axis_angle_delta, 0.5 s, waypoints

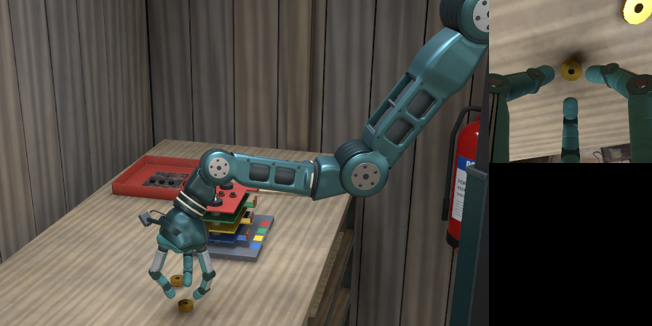R 565 -191 901, 0 0 -100, -100 3 0, 39, tips 0 -29 152, 24 14 152, -24 14 153. Base. Camera 1003 844 1555, -45 -82 -34, -88 48 0

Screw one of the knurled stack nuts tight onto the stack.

position: -0.1 -0.1 -3.1; gripper: 4.0; thumb: 0.0 0.0 -0.1; index: 0.0 0.0 0.0; middle: 0.0 0.0 0.0
base: 0.0 0.0 0.0
